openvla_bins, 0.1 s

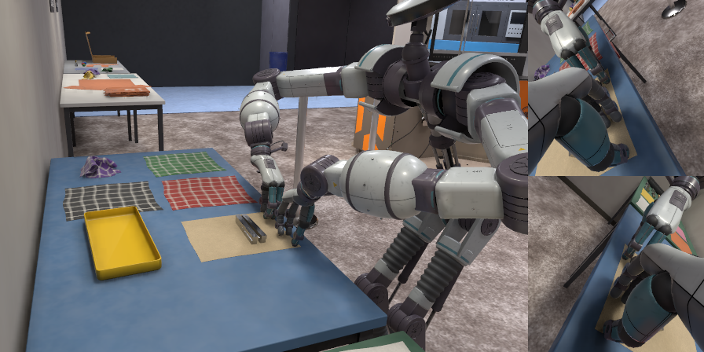R 11 106 1409, -15 96 23, 36 27 -89, 38, tips 21 29 153, 30 87 154, 6 88 154. L 75 162 1256, -19 93 32, 37 37 -85, 38, tips 21 -29 153, 30 -87 155, 5 -87 154. Base. Camera 1433, 4 -94 -33

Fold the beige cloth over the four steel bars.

128 128 127 128 128 128 75 128 129 128 128 126 128 128 126 128 128 128 129 128 128 128 73 128 126 128 128 131 128 128 130 128 128 128 128
